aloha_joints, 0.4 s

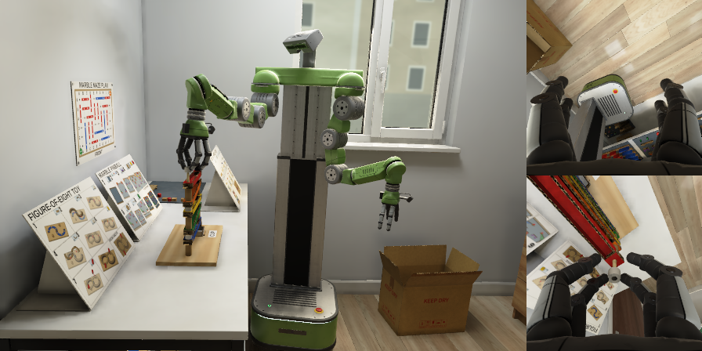R joints 14 73 18 20 45 -130 -30, 723 -358 1093, 13 -6 -99, 45 89 1, 35, tips 18 -26 147, 18 25 146, -18 16 149, -18 -17 149. L joints 51 -25 24 113 121 147 -134, 246 397 785, 0 0 -100, 91 -41 0, 126, tips 18 74 147, 18 -74 147, -18 -74 147, -18 74 147. Torso joints 689. Base. Camera 1944 22 1350, -97 -11 -22, -12 99 4
[0.885, -0.433, 0.415, 1.981, 2.103, 2.569, -2.342, 1.00, 0.018, 0.074, 0.147, 0.018, -0.074, 0.147, -0.018, -0.074, 0.147, -0.018, 0.074, 0.147, 0.236, 1.283, 0.309, 0.350, 0.794, -2.266, -0.530, 0.28, 0.018, -0.026, 0.147, 0.018, 0.025, 0.146, -0.018, 0.016, 0.149, -0.018, -0.017, 0.149, 0.689, 0.000, 0.000, 0.000]

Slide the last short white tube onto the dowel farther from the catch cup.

[0.885, -0.433, 0.415, 1.981, 2.103, 2.569, -2.342, 1.00, 0.018, 0.074, 0.147, 0.018, -0.074, 0.147, -0.018, -0.074, 0.147, -0.018, 0.074, 0.147, 0.237, 1.256, 0.318, 0.363, 0.789, -2.259, -0.536, 0.28, 0.018, -0.026, 0.147, 0.018, 0.026, 0.147, -0.018, 0.004, 0.145, -0.018, -0.004, 0.145, 0.689, 0.000, 0.000, 0.000]
